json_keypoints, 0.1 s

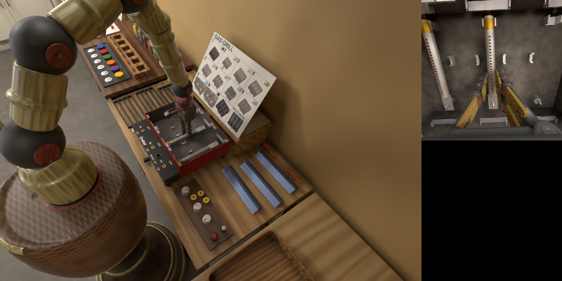R 537 58 73, 0 0 -100, 23 97 0, 16. Base. Camera 79 -542 946, 45 43 -78, 69 -72 0
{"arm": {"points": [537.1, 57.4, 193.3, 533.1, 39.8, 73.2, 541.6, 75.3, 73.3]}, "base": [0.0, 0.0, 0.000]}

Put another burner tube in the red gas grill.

{"arm": {"points": [537.3, 56.7, 191.6, 532.0, 33.7, 71.5, 543.1, 80.0, 71.6]}}
